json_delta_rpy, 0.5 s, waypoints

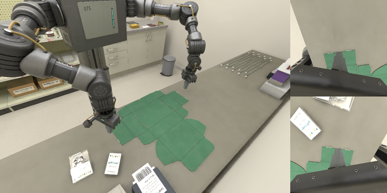R 516 -248 73, 0 0 -100, -96 -29 0, 0. L 567 346 73, 0 0 -100, 89 -45 0, 0. Camera 883 -397 630, -52 54 -66, 69 72 4

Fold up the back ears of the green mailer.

{"right": {"position": {"x": -0.8, "y": -0.2, "z": -16.0}, "rotation": {"roll": 0.0, "pitch": 0.1, "yaw": 0.2}}, "left": {"position": {"x": -1.0, "y": -0.1, "z": -17.1}, "rotation": {"roll": 0.4, "pitch": -0.3, "yaw": 0.0}}}
